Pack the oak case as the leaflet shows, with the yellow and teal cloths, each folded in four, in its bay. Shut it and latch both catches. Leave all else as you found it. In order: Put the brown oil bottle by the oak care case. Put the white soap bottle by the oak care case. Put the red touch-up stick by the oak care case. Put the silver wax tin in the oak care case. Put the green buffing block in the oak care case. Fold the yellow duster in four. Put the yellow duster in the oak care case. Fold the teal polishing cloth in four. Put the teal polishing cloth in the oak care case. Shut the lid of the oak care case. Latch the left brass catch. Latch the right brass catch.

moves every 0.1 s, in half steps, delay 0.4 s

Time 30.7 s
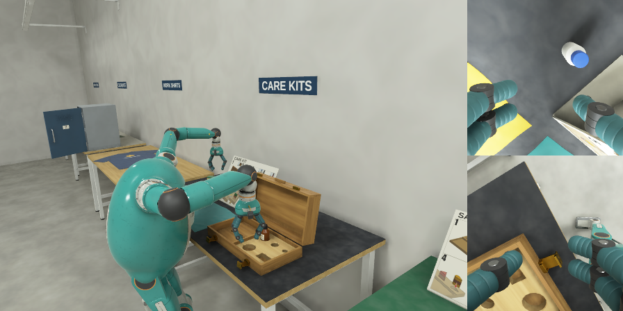C514 R508646515500600500401500486039t500471645i512528647m488528647e455591463 L468654771501600500598499479048t500533646i512468647m488468647e402588730

L505502497
hold
hold
L501516496
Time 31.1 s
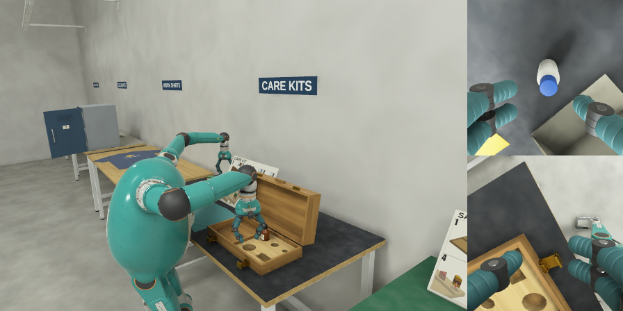C514 R508646515500600500401500486039t500471645i512528647m488528647e455591463 L479661773500600500598500480048t500533646i512468647m488468647e417597732

L501534494
L501544494
L501544496
L500540498
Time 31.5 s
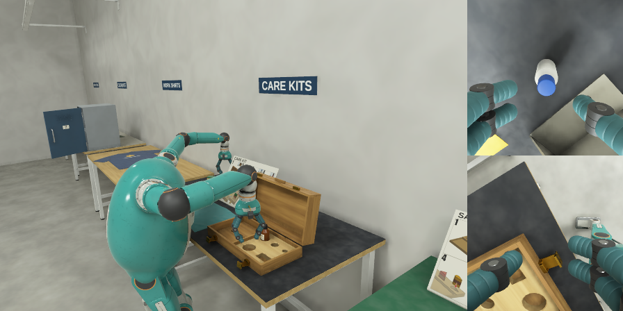C514 R508646515500600500401500486039t500471645i512528647m488528647e455591463 L480662773500600500598500480048t500533646i512468647m488468647e417597732

L498532498
L500518498e504498499
L500506500
hold
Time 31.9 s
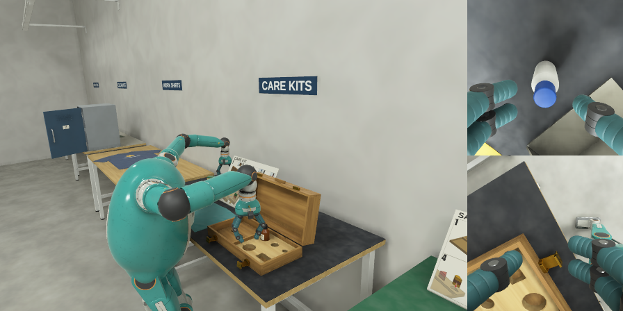C514 R508646515500600500401500486039t500471645i512528647m488528647e455591463 L480671772500600500598500480048t500533646i512468647m488468647e418599732

hold
Lt500495500i500505500m500505500
Lt500494500
Li500505500m500505500
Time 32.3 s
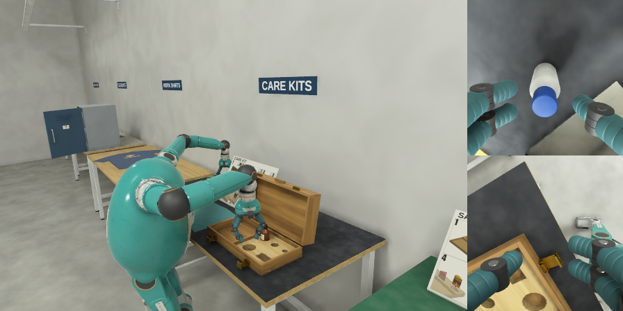C514 R508646515500600500401500486039t500471645i512528647m488528647e455591463 L480674772500600500598500480048t500533646i512468647m488468647e418599732

Lt500494500i500505500m500505500
Lt500494500i500505500m500506500
Lt500494500i500505500
Lt500494500i500505500m500506500
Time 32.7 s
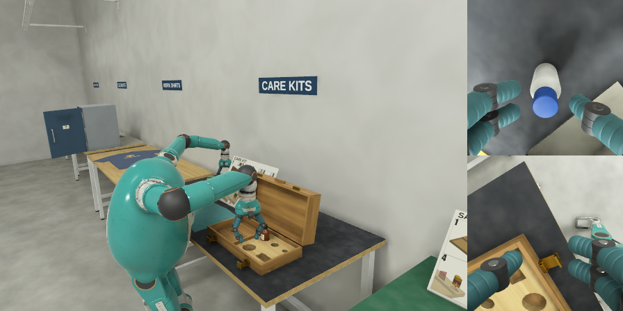C514 R508646515500600500401500486039t500471645i512528647m488528647e455591463 L480674772500600500598500480040t500529646i512472647m488471647e418599732

Lt500494500i500505500m500506500
Lt500494500i500505500m500506500
Lt500494500i500505500m500506500
Lt500494500i500505500m500506500
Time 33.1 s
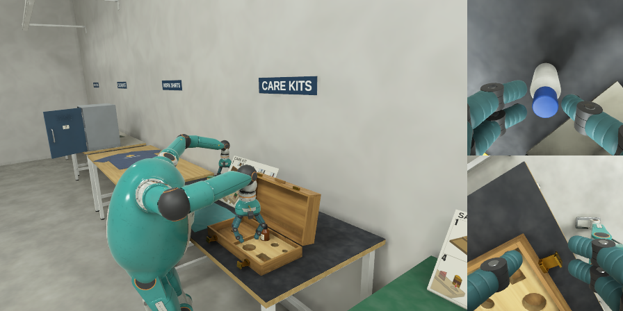C514 R508646515500600500401500486039t500471645i512528647m488528647e455591463 L480674772500600500598500480028t500522646i512477647m488477647e418599732

Lt500494500i500505500m500506500
Lt500498499i500501499m500502499
Lt500494497i500504498m500504498
Lt500490495i500507497m500507496
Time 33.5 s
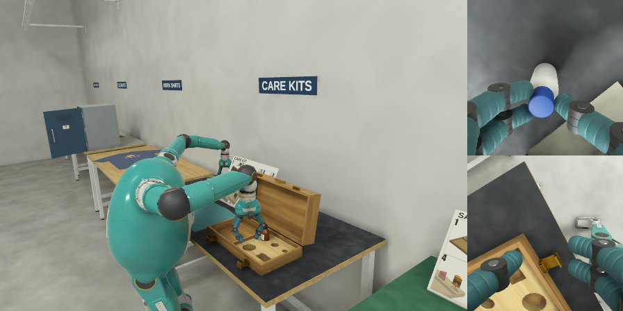C514 R508646515500600500401500486039t500471645i512528647m488528647e455591463 L480674772500600500598500480016t500516646i512482647m488483647e418599732

Lt500488494i500509497m500509496
Lt500489495
hold
Lm500509497
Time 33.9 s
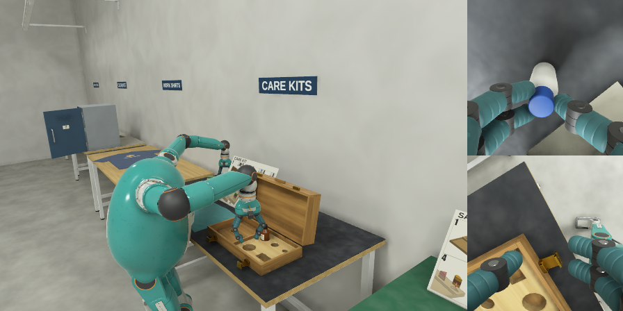C514 R508646515500600500401500486039t500471645i512528647m488528647e455591463 L480674772500600500598500480014t500515646i512483647m488484647e418599732

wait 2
L498478502
L489454502500504500500
L459438501498522500500
L430436495498540500500
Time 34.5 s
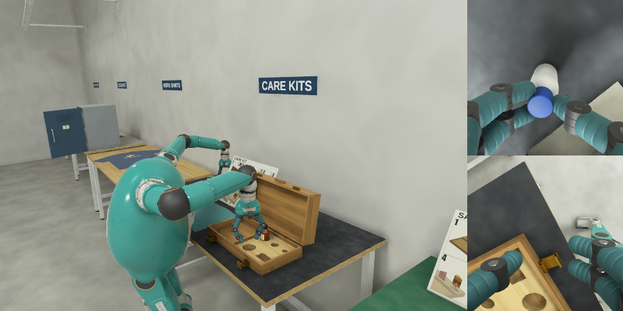C514 R508646515500600500401500486039t500471645i512528647m488528647e455591463 L480674772500600500598500480012t500514645i512484646m488485646e418599732

L421436473498554500500
L430440444496560499500
L453446415494560497500
L473452394494558497500
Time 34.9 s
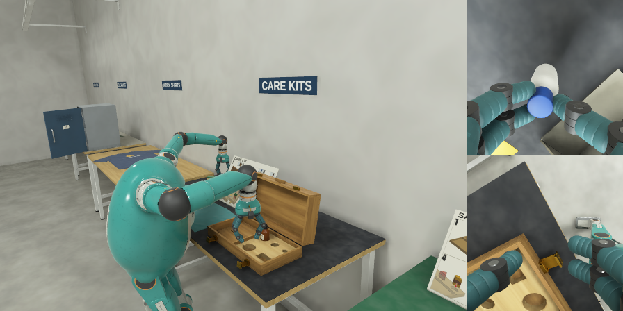C514 R508646515500600500401500486039t500471645i512528647m488528647e455591463 L474664772500600500595500470012t500514645i512484646m488485646e414596732

L493458383496554497500
L508462380496548497500
L518468379496542497500e485498495
L526472379496538497500e500506502
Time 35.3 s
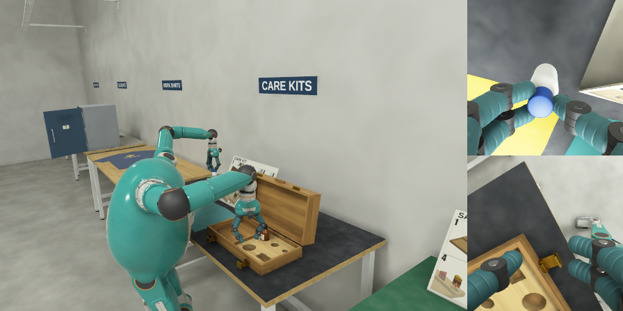C514 R508646515500600500401500486039t500471645i512528647m488528647e455591463 L460652758501600498573497432012t500514645i512484646m488485646e395585728

L532474380496534497500e517508509
L536476380496530497500
L537474383497528495500
L539482383496528497500
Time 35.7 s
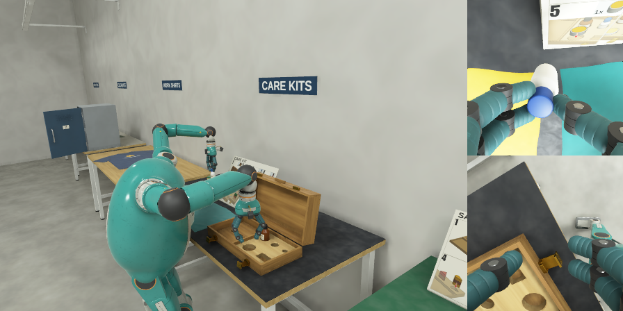C514 R508646515500600500401500486039t500471645i512528647m488528647e455591463 L461645736502600496549496413012t500514645i512484646m488485646e387581725

L541482383496528497500
L543482383496526497500
L545482386497526495500
L547484384499526496500
